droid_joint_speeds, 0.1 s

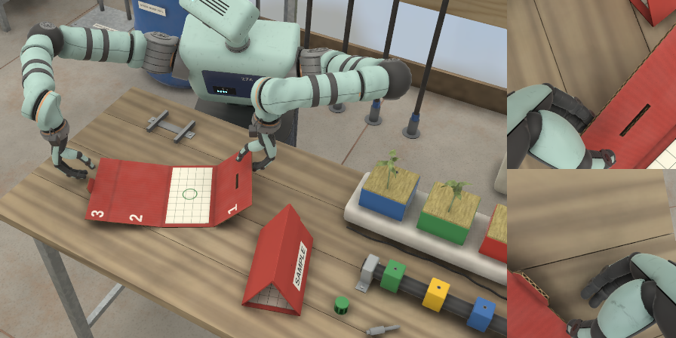R joints 133 89 -102 93 -93 106 -105, 569 -295 39, -13 72 -68, 12 -67 -73, 24, tips 13 21 104, 18 58 105, 4 58 105. L joints 137 71 -87 110 -90 99 -46, 514 90 77, 8 -71 -70, 8 -69 72, 22, tips 13 -22 104, 17 -56 105, 3 -57 105. Torso joints 68. Base. Camera 1457 278 1027, -69 -12 -71, -17 98 0

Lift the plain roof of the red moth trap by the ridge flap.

[-0.02, 0.07, 0.02, 0.07, 0.04, -0.05, 0.02, 0.70, 0.000, 0.000, 0.000, 0.000, 0.000, 0.000, 0.000, 0.000, 0.000, 0.00, 0.00, 0.00, 0.00, 0.00, 0.00, 0.01, 0.72, 0.000, 0.000, 0.000, 0.000, 0.000, 0.000, 0.000, 0.000, 0.000, 0.000, 0.000, 0.000, 0.00]
